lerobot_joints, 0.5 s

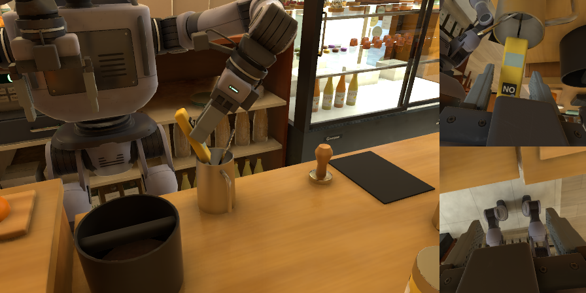R joints 113 16 -92 86 -68 96 -110, 432 -53 1026, 0 0 -100, 0 -100 0, 94. L joints 107 33 -109 61 143 -89 88, 514 180 982, -26 -52 -82, 89 -45 0, 54. Torso joints 303. Camera 1041 24 1221, -84 30 -46, 35 94 -3
{"right_j1.pos": 112.9, "right_j2.pos": 16.2, "right_j3.pos": -91.6, "right_j4.pos": 85.7, "right_j5.pos": -68.4, "right_j6.pos": 96.3, "right_j7.pos": -109.6, "right_grip.pos": 100, "left_j1.pos": 107.1, "left_j2.pos": 32.6, "left_j3.pos": -109.2, "left_j4.pos": 61.2, "left_j5.pos": 142.7, "left_j6.pos": -89.4, "left_j7.pos": 88.2, "left_grip.pos": 57, "t1.pos": 302.7}

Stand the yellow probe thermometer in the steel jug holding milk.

{"right_j1.pos": 112.9, "right_j2.pos": 16.3, "right_j3.pos": -91.6, "right_j4.pos": 85.8, "right_j5.pos": -68.4, "right_j6.pos": 96.3, "right_j7.pos": -109.6, "right_grip.pos": 100, "left_j1.pos": 108.6, "left_j2.pos": 32.1, "left_j3.pos": -108.1, "left_j4.pos": 57.1, "left_j5.pos": 142.8, "left_j6.pos": -94.1, "left_j7.pos": 87.7, "left_grip.pos": 57, "t1.pos": 302.7}
